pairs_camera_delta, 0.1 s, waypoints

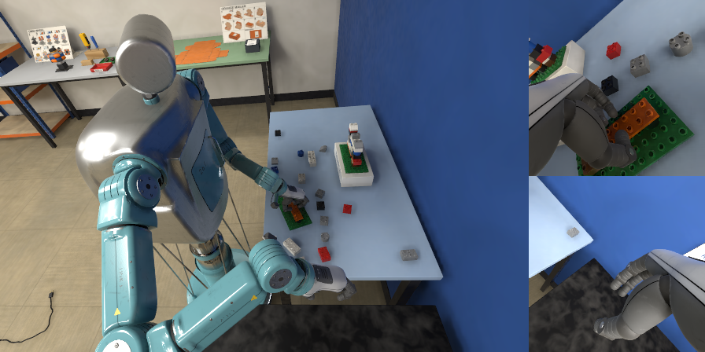R 137 265 619, 11 70 70, 99 -15 -1, 48, tips 15 15 125, 21 78 125, 4 78 125. L 123 133 1109, 5 72 70, -95 25 -18, 13, tips 17 -27 106, 17 -66 108, 6 -43 74. Base. Camera 926, -11 -70 -70

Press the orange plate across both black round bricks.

R: position x=+0 y=+0 z=+0 rotation rx=+0.4 ry=+0.5 rz=+0.4 grip=+1 thumb thumb_x=+0 thumb_y=+0 thumb_z=+0 index index_x=+0 index_y=+0 index_z=+0 middle middle_x=+0 middle_y=+0 middle_z=+0 | L: position x=-1 y=+3 z=+1 grip=-7 thumb thumb_x=+0 thumb_y=-5 thumb_z=+0 index index_x=+0 index_y=+8 index_z=+0 middle middle_x=+0 middle_y=+0 middle_z=+0 | base forward=+1 left=+0 turn_left=+0.0
